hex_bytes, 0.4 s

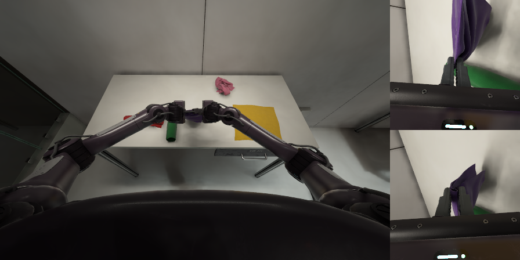R 51 595 495, -13 73 67, 1 67 -74, 13. L -65 595 493, 12 74 67, 0 67 -74, 3. Base. Head 0 58. Camera 1640, 0 85 53, 100 0 0

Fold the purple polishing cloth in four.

8248D990B9658047D6FF07EC8CF90994780382CFFC800800800800800
